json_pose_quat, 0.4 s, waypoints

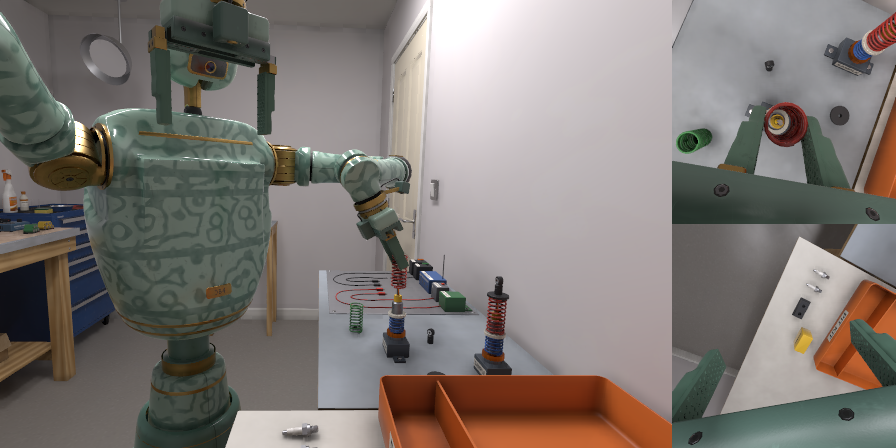R 451 -169 1304, 0 0 -100, 11 99 0, 110. L 432 260 1066, 27 39 -88, 82 -57 0, 32. Base. Camera 856 -404 1242, -67 73 -13, 73 68 3
{"right": {"position": [0.451, -0.169, 1.304], "rotation": [0.001, -0.057, -0.998, 0.000], "gripper": 0.110}, "left": {"position": [0.432, 0.260, 1.066], "rotation": [0.113, -0.860, -0.448, -0.217], "gripper": 0.032}, "base": [0.000, 0.000, 0.000]}

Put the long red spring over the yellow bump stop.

{"left": {"position": [0.432, 0.259, 1.056], "rotation": [0.112, -0.860, -0.448, -0.217], "gripper": 0.001}}
